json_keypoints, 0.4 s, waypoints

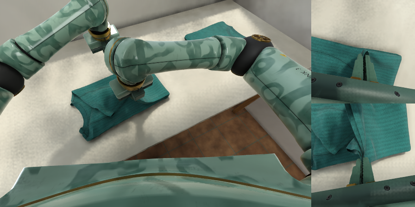R 383 64 935, 22 12 -97, 49 -87 0, 3. L 587 175 936, 23 12 -96, 48 -88 0, 3. Base. Camera 147 -3 1310, 46 -2 -89, -5 -100 0
{"right": {"points": [357.2, 49.3, 1050.8, 377.5, 74.4, 934.6, 388.9, 54.0, 934.6]}, "left": {"points": [558.9, 160.5, 1051.5, 592.5, 165.1, 935.8, 581.2, 185.5, 935.7]}, "base": [0.0, 0.0, 0.000]}

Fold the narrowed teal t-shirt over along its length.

{"right": {"points": [357.5, 49.1, 1050.7, 378.5, 73.0, 934.6, 388.6, 55.0, 934.5]}, "left": {"points": [559.2, 160.3, 1051.3, 592.0, 166.4, 935.6, 582.3, 183.9, 935.5]}, "base": [-32.0, 57.2, 0.000]}
